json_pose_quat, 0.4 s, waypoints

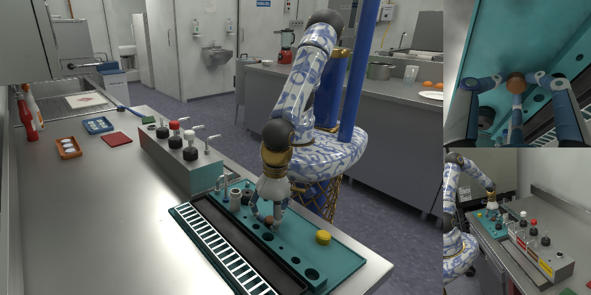R 479 189 926, 0 0 -100, 98 -18 0, 35, tips 0 -27 146, 21 12 145, -22 13 145. Base. Camera 993 511 1429, -64 -63 -43, -70 72 -1
{"arm": {"position": [0.479, 0.189, 0.926], "rotation": [0.002, -0.769, -0.640, -0.002], "gripper": 0.035, "thumb": [0.000, -0.027, 0.146], "index": [0.021, 0.012, 0.145], "middle": [-0.022, 0.013, 0.145]}, "base": [0.000, 0.000, 0.000]}

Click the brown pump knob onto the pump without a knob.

{"arm": {"position": [0.479, 0.189, 0.927], "rotation": [0.004, -0.767, -0.642, -0.001], "gripper": 0.022, "thumb": [0.000, -0.019, 0.143], "index": [0.011, 0.006, 0.141], "middle": [-0.012, 0.007, 0.141]}}
